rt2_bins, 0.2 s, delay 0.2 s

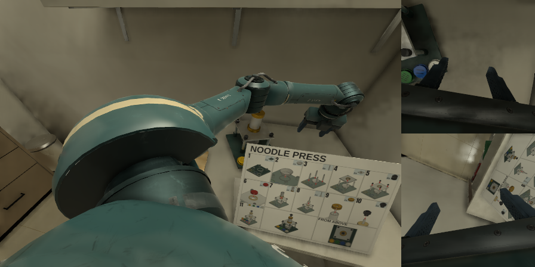R 407 -90 360, 0 0 -100, 0 100 0, 110. L 671 318 188, 25 23 -94, 70 -72 2, 70. Base. Head 66 42. Camera 63 77 588, 30 69 -66, 92 -40 0

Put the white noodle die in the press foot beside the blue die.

1 128 128 128 128 128 128 0 128 128 128 128 128 128 92 128 128 128 128 128
